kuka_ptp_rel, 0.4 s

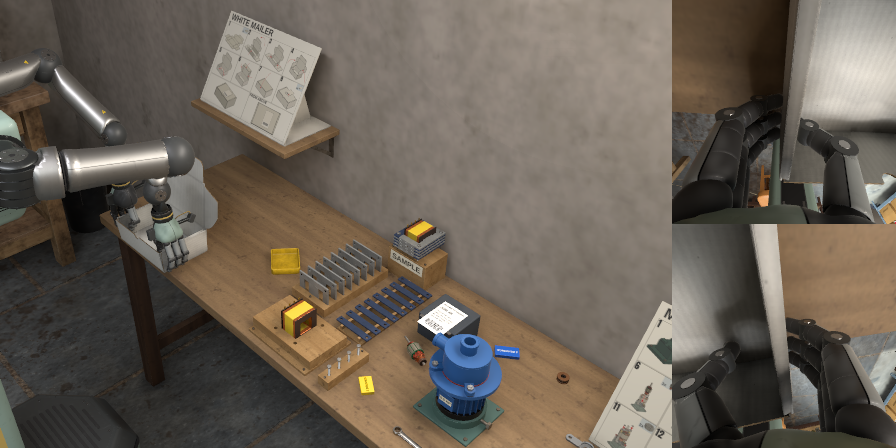R joints 86 19 -121 95 -67 -9 -104, 470 -140 825, 0 -16 -99, 1 -99 16, 51, tips 0 -61 140, 23 7 146, 0 8 146, -23 8 147. L joints 90 20 -124 99 -54 -5 -102, 468 99 834, 0 -3 -100, 2 -100 3, 4, tips 0 13 141, 23 -9 146, 0 -9 147, -23 -9 147. Torso joints 809. Base. Camera -365 -1658 2160, 57 58 -58, 72 -69 2

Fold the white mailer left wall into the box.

R: PTP_REL {A1 1.15, A2 0.45, A3 0.63, A4 1.39, A5 -1.04, A6 0.56, A7 0.72}
R: GRIP(40.2)
R: SET_thumb({thumb_x 0.0, thumb_y 10.3, thumb_z 7.0})
L: PTP_REL {A1 0.00, A2 0.03, A3 -0.01, A4 0.10, A5 0.01, A6 -0.08, A7 0.05}
L: GRIP(0.0)
